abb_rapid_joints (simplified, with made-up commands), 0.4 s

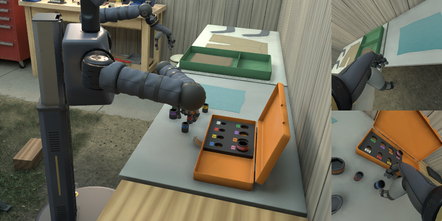R joints 84 29 -95 128 54 -113 130, 431 -110 67, -1 0 -100, 81 -59 0, 43, tips 15 18 124, 24 76 125, 7 76 125, -10 40 66, -21 39 60. L joints 68 101 -55 117 86 -65 23, 437 467 205, 0 0 -100, -100 -6 0, 60, tips 15 -9 124, 21 -84 126, 4 -85 125, -12 -85 122, -28 -87 109. Torso joints 614. Base. Camera 73 -1358 726, 19 88 -44, 98 -19 5
T_ROB_R: MoveAbsJ [83.8,29.5,-94.7,128.3,53.6,-112.8,130.1], v10, fine, tool0;
T_ROB_R: g_MoveTo 43.0;
T_ROB_R: Set_thumb [15.0,17.8,124.3];
T_ROB_R: Set_index [23.6,75.9,125.3];
T_ROB_R: Set_middle [6.6,75.8,125.4];
T_ROB_R: Set_ring [-10.1,40.1,66.0];
T_ROB_R: Set_little [-21.1,38.6,59.8];
T_ROB_L: MoveAbsJ [68.0,101.0,-54.9,117.0,85.9,-65.2,23.3], v10, fine, tool0;
T_ROB_L: g_MoveTo 60.0;
T_ROB_L: Set_thumb [15.2,-9.4,124.4];
T_ROB_L: Set_index [20.9,-84.2,125.6];
T_ROB_L: Set_middle [4.1,-84.7,125.4];
T_ROB_L: Set_ring [-12.4,-85.0,121.6];
T_ROB_L: Set_little [-27.7,-86.7,109.0];
Set_torso [614.3];
Set_base [0.0,0.0,0.0];

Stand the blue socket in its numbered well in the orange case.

T_ROB_R: MoveAbsJ [86.9,28.8,-103.0,127.4,52.9,-106.8,134.0], v100, fine, tool0;
T_ROB_R: g_MoveTo 43.1;
T_ROB_R: Set_thumb [15.1,18.1,124.5];
T_ROB_R: Set_index [23.3,75.5,125.0];
T_ROB_R: Set_middle [6.6,75.0,124.9];
T_ROB_R: Set_ring [-10.2,39.9,66.2];
T_ROB_R: Set_little [-21.3,39.2,59.2];
T_ROB_L: MoveAbsJ [68.0,101.4,-55.2,117.1,86.2,-64.7,23.1], v10, fine, tool0;
T_ROB_L: g_MoveTo 60.2;
T_ROB_L: Set_thumb [15.4,-9.1,124.5];
T_ROB_L: Set_index [20.9,-83.9,125.6];
T_ROB_L: Set_middle [4.1,-84.2,125.4];
T_ROB_L: Set_ring [-12.4,-85.4,121.6];
T_ROB_L: Set_little [-27.4,-86.5,109.5];
Set_torso [615.2];
Set_base [-0.2,-0.1,0.0];
